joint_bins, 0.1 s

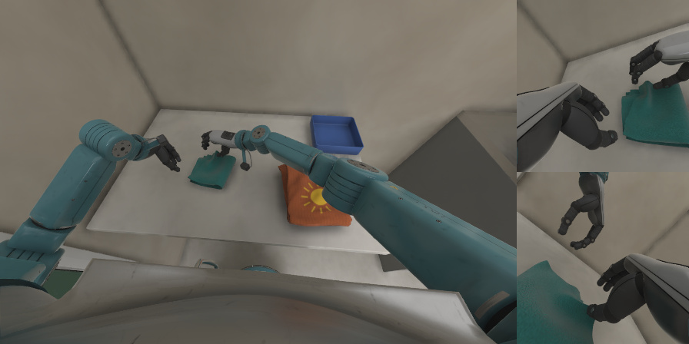R joints 63 -9 -78 39 127 -24 -78, 533 210 912, 15 51 -85, 24 81 53, 38, tips 15 21 124, 21 74 126, 4 74 125. L joints 13 43 -8 122 35 -89 58, 440 304 943, -5 -31 -95, -89 -42 18, 30, tips 15 -24 124, 21 -69 125, 4 -69 125. Torso joints 358. Base. Head 5 56. Camera 122 6 1402, 56 4 -83, 8 -100 0

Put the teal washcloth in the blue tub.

134 133 117 139 125 132 144 117 128 128 128 128 129 128 128 129 128 128 128 128 128 128 128 128 78 128 128 128 128 128 128 128 128 128 128 128 128 128 128 128
